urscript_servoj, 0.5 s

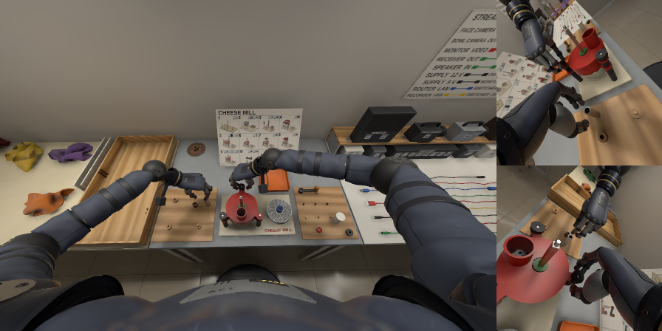R joints 62 25 -94 88 76 -38 -20, 471 25 987, 1 0 -100, 16 99 0, 30, tips 15 25 124, 24 70 125, 6 69 125, -9 40 59, -22 41 54. L joints 25 49 -47 96 82 -56 -57, 442 202 963, 0 0 -100, -18 98 0, 29, tips 15 -24 124, 24 -69 125, 7 -69 125, -10 -40 66, -21 -39 60. Torso joints 923. Base. Head 0 54. Camera 123 0 1624, 58 0 -81, 0 -100 0
servoj([1.0810, 0.4398, -1.6493, 1.5431, 1.3255, -0.6623, -0.3467]) # right
rq_move(175) # right
set_thumb([0.015, 0.025, 0.124]) # right
set_index([0.024, 0.070, 0.125]) # right
set_middle([0.006, 0.069, 0.125]) # right
set_ring([-0.009, 0.040, 0.059]) # right
set_little([-0.022, 0.041, 0.054]) # right
servoj([0.4279, 0.8559, -0.8289, 1.6676, 1.4328, -0.9838, -0.9973]) # left
rq_move(177) # left
set_thumb([0.015, -0.024, 0.124]) # left
set_index([0.024, -0.069, 0.125]) # left
set_middle([0.007, -0.069, 0.125]) # left
set_ring([-0.010, -0.040, 0.066]) # left
set_little([-0.021, -0.039, 0.060]) # left
set_torso([0.923])
set_base([0.000, 0.000, 0.0000])
set_head([-0.0002, 0.9478])

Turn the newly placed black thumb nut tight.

servoj([1.0960, 0.2111, -1.5537, 1.1094, 1.8536, -1.1924, -1.5357]) # right
rq_move(184) # right
set_thumb([0.016, 0.029, 0.123]) # right
set_index([0.023, 0.067, 0.125]) # right
set_middle([0.006, 0.069, 0.124]) # right
set_ring([-0.010, 0.040, 0.065]) # right
set_little([-0.021, 0.039, 0.059]) # right
servoj([0.4275, 0.8561, -0.8283, 1.6660, 1.4351, -0.9838, -1.0001]) # left
set_ring([-0.010, -0.040, 0.067]) # left
set_little([-0.021, -0.039, 0.059]) # left
